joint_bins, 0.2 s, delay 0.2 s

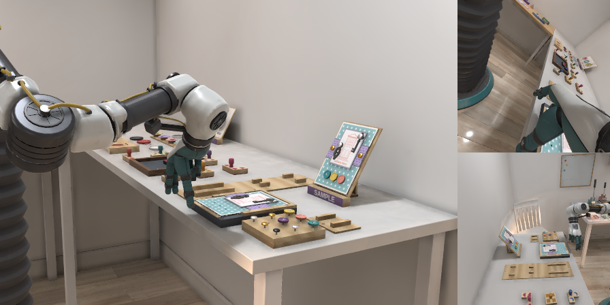R joints 6 51 103 85 -85 -62, 394 -356 59, 0 0 -100, 26 96 0, 96, tips 15 -12 123, 24 105 124, 6 106 126, -10 40 66, -21 39 60. Torso joints 354. Base. Camera -246 -1261 379, 64 74 -20, 76 -65 1

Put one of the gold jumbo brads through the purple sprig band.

117 140 133 130 154 136 200 128 128 127 128 128 128 128 126 128 128 128 128 128 128 128 128 128 128 128
